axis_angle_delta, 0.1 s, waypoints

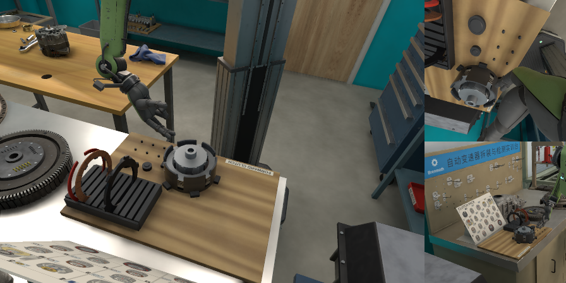R 126 -450 146, 87 49 0, -8 14 -99, 96, tips 15 -12 123, 24 106 124, 6 106 125, -10 40 66. Base. Camera 714 -642 617, -64 38 -66, 46 89 7

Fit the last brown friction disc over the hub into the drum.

position: 0.0 0.0 0.2; rotation: -0.46 -0.18 -0.87 0.2; thumb: 0.0 0.0 0.0; index: 0.0 0.0 0.0; middle: 0.0 0.0 0.0; ring: 0.0 0.0 -0.1
base: 0.0 0.0 0.1
